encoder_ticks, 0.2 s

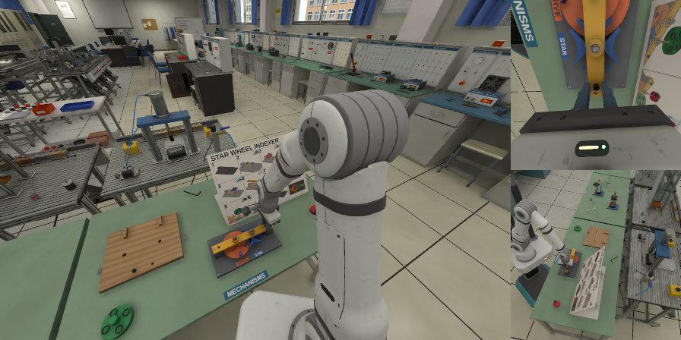R joints -26 20 132 0 28 79, 402 168 79, 0 0 -100, 80 61 0, 22. Torso joints 474. Base. Camera 8 161 715, 75 10 -65, 13 -99 0
1751,2270,3548,2052,2370,2941,22,474,0,0,2048

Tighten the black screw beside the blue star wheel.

1748,2272,3547,2042,2372,2634,22,474,0,0,2048
